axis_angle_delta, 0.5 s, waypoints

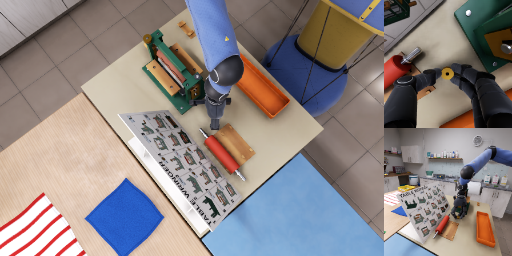R 775 -156 22, 0 0 -100, -77 -64 0, 18, tips 0 -25 176, 15 16 178, -15 16 178. Base. Camera 1065 19 1107, -18 -18 -97, -63 77 -3

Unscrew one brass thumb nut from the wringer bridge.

position: 0.0 0.1 -0.2; rotation: 0.09 0.11 0.99 0.9; gripper: 2.9; thumb: 0.0 -0.6 0.0; index: 0.0 0.6 0.0; middle: 0.0 0.6 0.0
base: 0.0 -0.1 0.0
